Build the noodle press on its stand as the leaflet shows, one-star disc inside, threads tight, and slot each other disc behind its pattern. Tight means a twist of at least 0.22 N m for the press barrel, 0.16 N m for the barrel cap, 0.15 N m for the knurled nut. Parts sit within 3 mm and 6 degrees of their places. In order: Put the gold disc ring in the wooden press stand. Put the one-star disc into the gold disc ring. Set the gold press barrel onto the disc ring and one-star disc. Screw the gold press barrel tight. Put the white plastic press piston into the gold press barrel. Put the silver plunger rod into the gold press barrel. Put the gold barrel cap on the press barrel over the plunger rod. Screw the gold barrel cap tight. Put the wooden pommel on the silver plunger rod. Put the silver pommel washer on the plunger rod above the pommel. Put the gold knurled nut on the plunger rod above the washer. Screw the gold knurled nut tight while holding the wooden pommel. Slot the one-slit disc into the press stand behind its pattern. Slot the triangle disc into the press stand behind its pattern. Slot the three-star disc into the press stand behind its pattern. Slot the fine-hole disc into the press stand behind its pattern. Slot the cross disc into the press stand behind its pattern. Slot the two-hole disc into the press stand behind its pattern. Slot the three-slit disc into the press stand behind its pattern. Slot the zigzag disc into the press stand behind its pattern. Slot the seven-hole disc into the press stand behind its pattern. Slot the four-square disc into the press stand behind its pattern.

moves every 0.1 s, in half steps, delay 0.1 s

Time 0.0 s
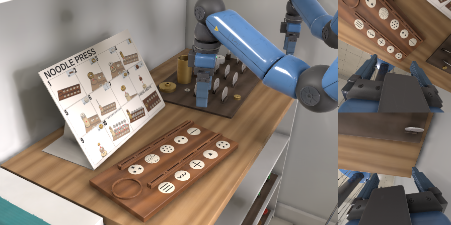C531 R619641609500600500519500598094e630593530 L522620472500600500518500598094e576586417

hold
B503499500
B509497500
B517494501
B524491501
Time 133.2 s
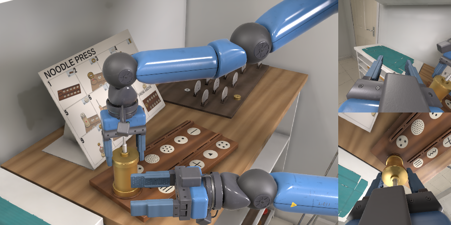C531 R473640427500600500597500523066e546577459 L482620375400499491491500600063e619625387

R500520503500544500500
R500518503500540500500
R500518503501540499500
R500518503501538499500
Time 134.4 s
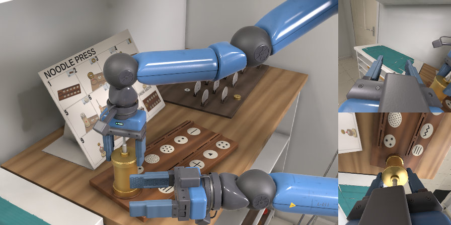C531 R473641427499600500597501477065e546579459 L481621375400500491491500600063e619625387

R500498503500500500500
hold
hold
hold
hold
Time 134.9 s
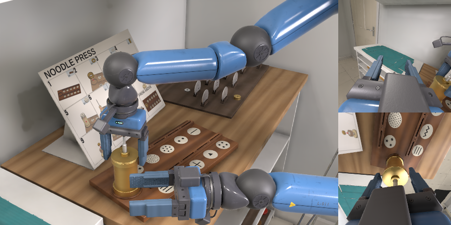C531 R473640428499600500597501476078e546579459 L481621375400500491491500600063e619625387

hold
hold
R500492500e499486499 L500490500e500490500
R500476500e499470499 L500474500e500474500
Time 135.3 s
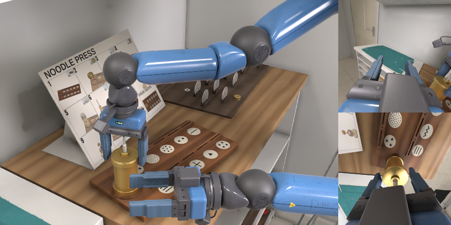C531 R473640427500600500597500476078e546579459 L481621375400500491491500600063e619625387

R500458500e500460500 L500460500e500462500
R501448501e500458500 L501450501e500458500
R503446500e500456500 L501446501e500458500
R503452500e500456500 L501452499e500458500
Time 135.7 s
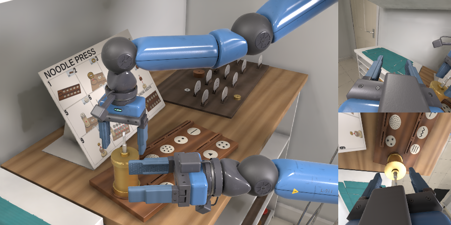C531 R473631427500600500597500476078e546572459 L481611375400500491491500600063e619618387

R500458500e500456500 L500458500e500458500
R500464500e499456499 L500462500e500458500
R500474500e499458499 L500474500e500460500
R500488500
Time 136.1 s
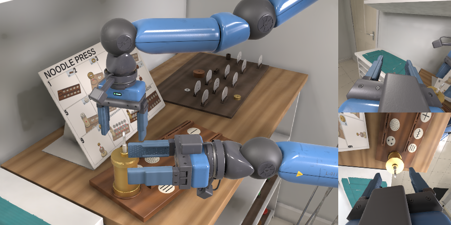C531 R473622427500600500597500476078e546562459 L481602375400500491491500600063e619608387

hold
L500498500
L500496500
hold
